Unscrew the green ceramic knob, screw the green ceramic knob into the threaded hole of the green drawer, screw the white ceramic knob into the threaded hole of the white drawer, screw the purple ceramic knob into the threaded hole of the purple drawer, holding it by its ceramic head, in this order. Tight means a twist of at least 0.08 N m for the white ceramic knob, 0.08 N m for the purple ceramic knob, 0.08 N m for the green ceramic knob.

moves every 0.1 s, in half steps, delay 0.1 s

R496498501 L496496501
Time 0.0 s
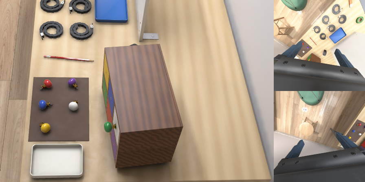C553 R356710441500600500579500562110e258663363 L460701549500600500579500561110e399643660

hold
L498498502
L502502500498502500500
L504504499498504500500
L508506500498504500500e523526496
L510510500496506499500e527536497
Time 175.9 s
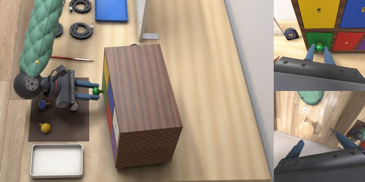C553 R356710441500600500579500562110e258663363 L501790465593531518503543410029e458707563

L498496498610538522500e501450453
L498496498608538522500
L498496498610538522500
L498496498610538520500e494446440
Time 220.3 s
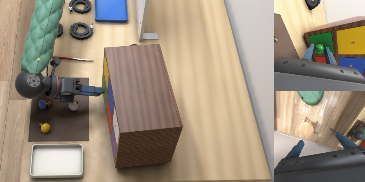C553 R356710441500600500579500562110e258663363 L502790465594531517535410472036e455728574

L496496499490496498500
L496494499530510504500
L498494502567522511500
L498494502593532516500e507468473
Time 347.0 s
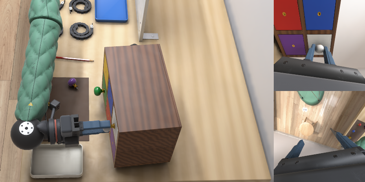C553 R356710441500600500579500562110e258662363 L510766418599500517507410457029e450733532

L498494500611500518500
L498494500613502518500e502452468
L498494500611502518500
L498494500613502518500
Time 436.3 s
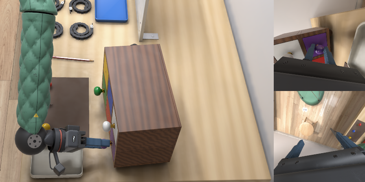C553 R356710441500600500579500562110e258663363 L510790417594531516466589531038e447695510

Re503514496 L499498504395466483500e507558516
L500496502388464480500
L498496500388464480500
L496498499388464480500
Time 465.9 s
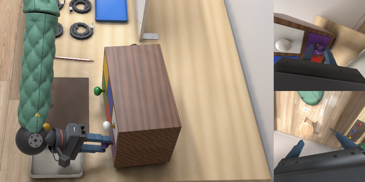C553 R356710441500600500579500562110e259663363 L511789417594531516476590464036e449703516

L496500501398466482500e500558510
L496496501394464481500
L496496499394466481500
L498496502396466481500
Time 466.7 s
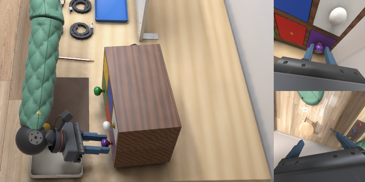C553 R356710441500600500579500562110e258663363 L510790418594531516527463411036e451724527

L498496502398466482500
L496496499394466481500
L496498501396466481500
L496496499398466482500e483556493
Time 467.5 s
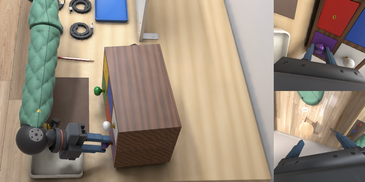C553 R356710441500600500579500562110e258663363 L510790418594531516528406522036e448742532

L498494500549516508500e500476478
L498494500581526514500
L498494500599532516500
L498494500607536517495e502456468
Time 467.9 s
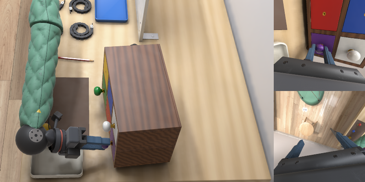C553 R356710441500600500579500562110e258663363 L510790418594531516535412468028e449734530

L498494500607536517500
L498494500607536517500
L498494500607538517500e499456463
L500492500605538517500
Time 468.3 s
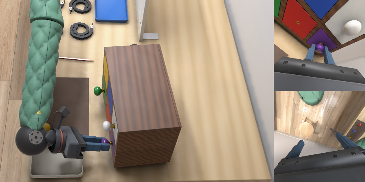C553 R356710441500600500579500562110e258663363 L510790418593532517527467410029e451723526

L500492500603536516500
L500492498605536517500e492458458
L498492498605536517500e491460455
L498494498605538517500e490460459
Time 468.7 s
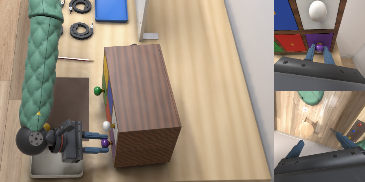C553 R356710441500600500579500562110e258663363 L510790418594531517502543410029e451713521

L498494498602538518500
L498494498606536519500
L498494498606536519500
L498494498604536519500e483464454
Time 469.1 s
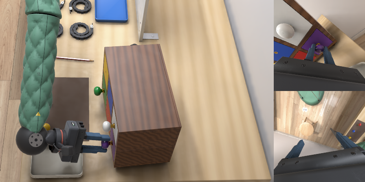C553 R356710441500600500579500562110e258663363 L510790418594531517479588458028e450705517

L498494498604536519500
L496494497607536517500
L496494497583528513500
L496494497540516506500
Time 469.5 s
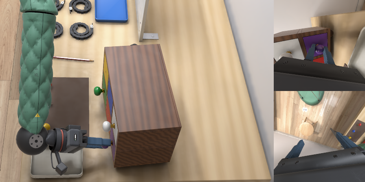C553 R356710441500600500579500562110e259663363 L511790418594531517465585540028e446694509

hold
L498494500
L498494500500500498500
hold
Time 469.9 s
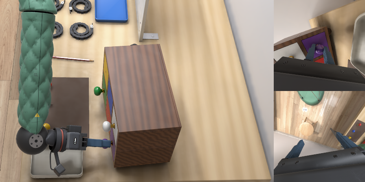C553 R356710441500600500579500562110e258663363 L510790418594531516465582545028e446693509

hold
L496494497453486491510e499530496
L496494497407470484508
L498494500390464480500
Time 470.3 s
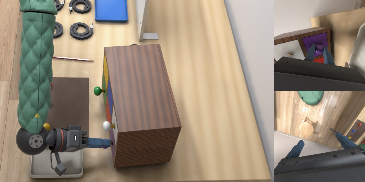C553 R356710441500600500579500562110e259663363 L510790417594531516466593514038e448697511

L499498504388464480500
L498498502388464480500e505562517
L498496502388464480500
L498494502388462480500
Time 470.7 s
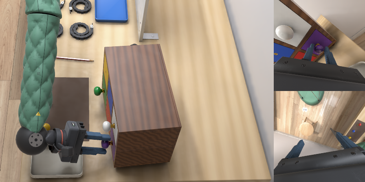C553 R356710441500600500579500562110e258663363 L510790418594531516487573432036e450707519

L498496502390464480500e498562510
L498496500390464480500
L498496502390464480500
L496498501388462480500e491564502
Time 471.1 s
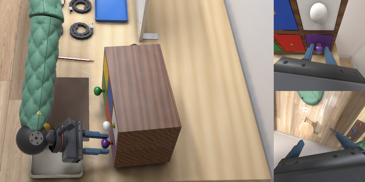C553 R356710441500600500579500562110e258663363 L510790418594531516517499401036e451719525

L496498501390464480500
L498496500390464480500
L498498502388464480500e487564502
L496496499388464480500
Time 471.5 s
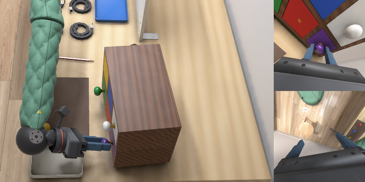C553 R356710441500600500579500562110e258663363 L511790418594531516534434433036e450727528

L496496501387464482500
L496496501387464482500e484556497
L498496502392464480500
L498496500415470485500
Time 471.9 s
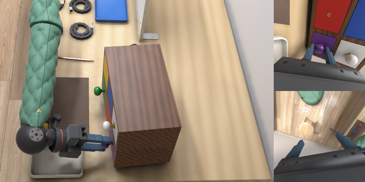C553 R356710441500600500579500562110e258663363 L510790418594531516527407524036e448741532

L498498502447482491488
L496496499491498496500
L496494499532510502500
L496494499571524510500e503468474
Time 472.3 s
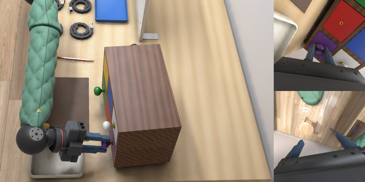C553 R356710441500600500579500562110e258663363 L510790418594531516524409535028e447743532

L496494499596532517500
L496494499610536520495
L498494500613538518500e505454466
L498494500615540519500
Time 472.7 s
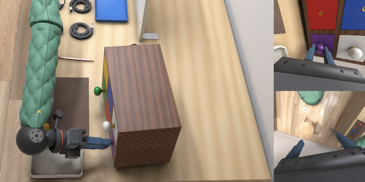C553 R356710441500600500579500562110e258663363 L510790418593532516536417458028e450732530

L498494500611538518500
L498492500611538516500e498452459
L498492500613540517500e498448461
L500492500611538518500e496454460
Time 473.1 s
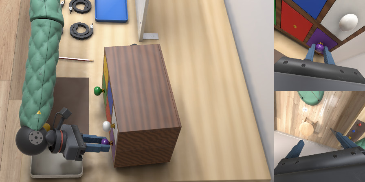C553 R356710441500600500579500562110e258663363 L510790418594531517526471408028e451724526

L500492500613538518500e493460462
L500492498615540519500e491456455
L498494498613540518500
L498494498615538519500
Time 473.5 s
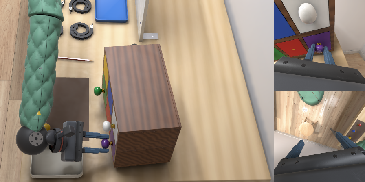C553 R356710441500600500579500562110e258663363 L511790418594530516494560421029e450709520

L496496499612536520500
L496496499614536521500e482460449
L496496501614538521500
L496494499615538519500
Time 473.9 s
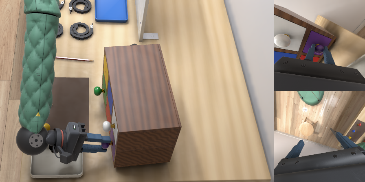C553 R356710441500600500579500562110e258663363 L511790418594531515469595495029e448699513

L498494502605534517500
L498492502567520511500
L498492502
hold
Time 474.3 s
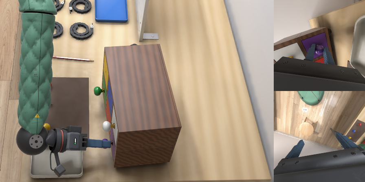C553 R356710441500600500579500562110e259663363 L511790418594531516465582545028e446693509

hold
L498492502455486491510
L498492502409470484508e506548509
L498492502388462480500
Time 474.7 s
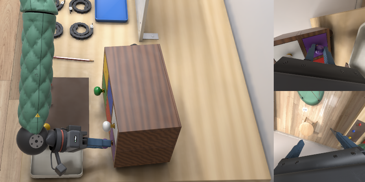C553 R356710441500600500579500562110e259663363 L511790418594532516466593513034e448697512

L496494501386462479500
L498502502386462479500
L498500500388464480500
L498498502388462480500e500562512
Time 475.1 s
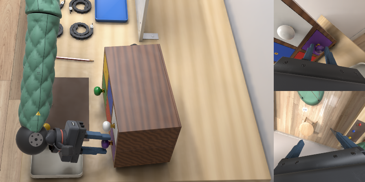C553 R356710441500600500579500562110e258663363 L511790417594531516488572432036e450708519

L496498501388462480500
L496496501388464480500
L495496503392466480500e496560509
L496496501407470484500
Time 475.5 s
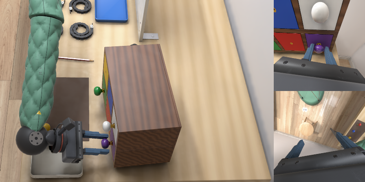C553 R356710441500600500579500562110e258663363 L510790418594531516517499401036e451719525

L496496499433478489488
L498496502486494497500
L498496500540514506500
L498494498581528512500e493468464
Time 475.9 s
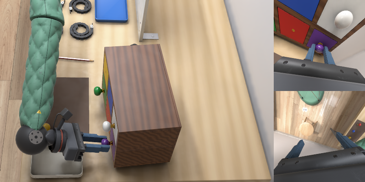C553 R356710441500600500579500562110e258663363 L510790418594531516522484404028e451721526

L498494500603534516500
L500494498613538518495
L498496498615540519500e489458453
L498494498616540519500
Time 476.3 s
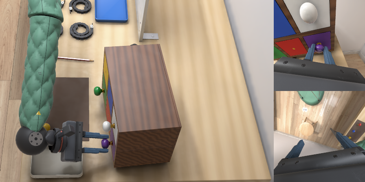C553 R356710441500600500579500562110e258663363 L510790418594530516495559419029e451710520

L498494498614538521500
L498494498616538521500e482460447
L498494500616538519500
L498494500616538519500
